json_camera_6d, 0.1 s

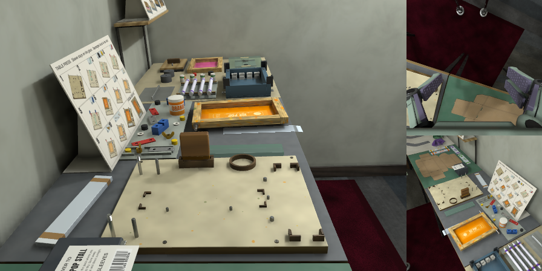R 351 82 420, 7 90 42, 28 39 -88, 120. Base. Camera 454, -7 -90 -42
{"arm": {"position": [0.351, 0.082, 0.420], "rotation": [0.956, -0.180, 0.230, 0.284, 0.388, -0.877], "gripper": 0.120}, "base": [0.000, 0.000, 0.000]}

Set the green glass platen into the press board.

{"arm": {"position": [0.350, 0.082, 0.421], "rotation": [0.956, -0.181, 0.230, 0.284, 0.386, -0.878], "gripper": 0.120}, "base": [0.007, -0.019, -0.041]}
